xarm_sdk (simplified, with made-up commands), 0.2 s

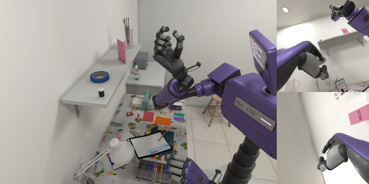R 574 -285 928, 19 36 91, 49 -84 22, 9, tips 29 57 195, 30 108 198, 11 76 130, -17 70 116, -37 68 104. L 681 -25 258, 57 -77 -27, -35 7 -94, 12, tips 29 -55 196, 30 -110 198, 11 -76 130, -17 -71 116, -38 -69 104. Camera 1043 527 1149, -28 -79 -54, -94 34 -1
right.set_servo_cartesian([574.1, -284.8, 928.4, 13.8, -19.7, -154.9])
right.set_gripper_position(46)
right.move_thumb(29.3, 57.1, 195.2)
right.move_index(29.9, 108.4, 198.4)
right.move_middle(11.1, 76.3, 130.0)
right.move_ring(-17.3, 70.5, 115.9)
right.move_little(-37.5, 68.4, 104.3)
left.set_servo_cartesian([680.8, -24.6, 258.2, -106.2, -13.2, -139.6])
left.set_gripper_position(61)
left.move_thumb(29.3, -54.6, 195.7)
left.move_index(29.9, -109.6, 197.6)
left.move_middle(10.8, -76.1, 129.9)
left.move_ring(-17.4, -70.8, 115.6)
left.move_little(-37.5, -68.7, 104.1)

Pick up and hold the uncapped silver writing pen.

right.set_servo_cartesian([590.6, -274.5, 890.6, 21.5, -26.8, -155.4])
right.set_gripper_position(45)
right.move_thumb(29.3, 57.2, 195.1)
right.move_index(30.9, 107.4, 198.4)
right.move_middle(11.0, 76.7, 130.5)
right.move_ring(-17.4, 70.5, 116.1)
right.move_little(-37.1, 67.9, 104.1)
left.set_servo_cartesian([683.8, -32.7, 265.3, -103.9, -7.1, -140.5])
left.move_thumb(29.3, -54.7, 195.6)
left.move_index(29.8, -109.0, 197.5)
left.move_middle(10.8, -75.9, 129.7)
left.move_ring(-17.1, -70.8, 115.8)
left.move_little(-36.7, -68.7, 104.7)
